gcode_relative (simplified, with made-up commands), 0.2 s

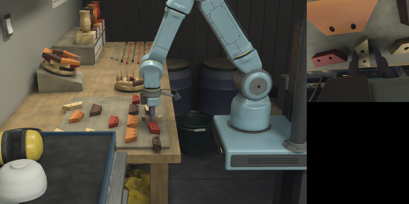R 430 29 30, -1 0 -100, 11 -99 0, 34. Camera 429 1436 603, 0 -94 -34, -100 0 0

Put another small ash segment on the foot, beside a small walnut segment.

G91 G1 X0.2 Y0.1 Z-1.7 A0.0 B0.0 C0.0 S0.0
